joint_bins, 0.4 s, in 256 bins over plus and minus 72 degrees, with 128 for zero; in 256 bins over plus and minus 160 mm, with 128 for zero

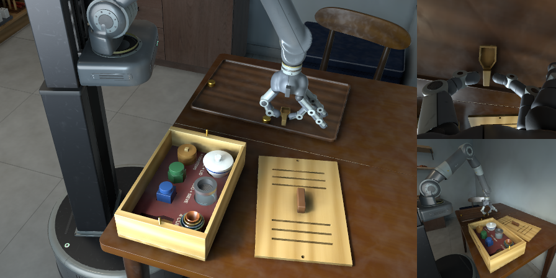R joints 7 43 6 107 -17 35 7, 581 -19 22, 0 0 -100, 98 -19 0, 25, tips 0 -26 158, 30 124 157, 0 23 160, -30 125 157. Torso joints 731. Base. Camera 357 -1231 936, -1 77 -64, 100 2 1

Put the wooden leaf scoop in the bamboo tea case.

128 128 128 128 128 128 128 26 128 132 128 128 128 128 128 124 127 128 128 128 128 128 128 128
